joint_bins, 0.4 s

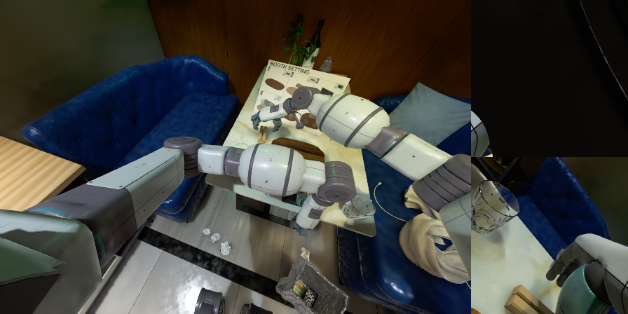R joints 97 29 -77 79 91 -49 -57, 845 27 806, 30 6 -95, -3 100 6, 68, tips 21 14 153, 30 103 155, 6 102 155. L joints 87 10 -86 108 63 -97 -79, 494 -158 735, 52 6 -85, 85 8 53, 119, tips 21 14 152, 30 -130 154, 6 -130 154. Torso joints 404. Base. Camera 219 19 1348, 59 16 -79, 26 -97 0

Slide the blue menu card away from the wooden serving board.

124 123 129 119 130 128 119 146 128 128 128 128 128 128 128 128 128 127 129 127 120 126 133 120 255 128 128 128 128 128 128 128 128 128 128 128 128 128
